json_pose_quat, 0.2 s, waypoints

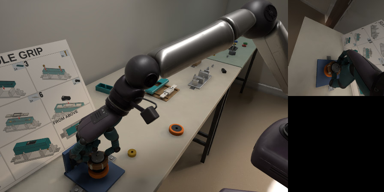R 348 597 863, 0 0 -100, 26 97 0, 22, tips 17 21 106, 17 73 107, 6 43 74, -10 40 66, -22 40 59. Base. Camera 20 760 1263, 63 -58 -52, -64 -76 7
{"arm": {"position": [0.348, 0.597, 0.863], "rotation": [0.001, 0.129, 0.992, -0.001], "gripper": 0.022, "thumb": [0.017, 0.021, 0.106], "index": [0.017, 0.073, 0.107], "middle": [0.006, 0.043, 0.074], "ring": [-0.010, 0.040, 0.066], "little": [-0.022, 0.040, 0.059]}, "base": [0.000, 0.000, 0.000]}

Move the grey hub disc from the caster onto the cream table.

{"arm": {"position": [0.348, 0.597, 0.861], "rotation": [0.002, 0.127, 0.992, -0.001], "thumb": [0.017, 0.022, 0.106], "index": [0.016, 0.073, 0.108], "ring": [-0.010, 0.040, 0.065], "little": [-0.021, 0.040, 0.059]}}
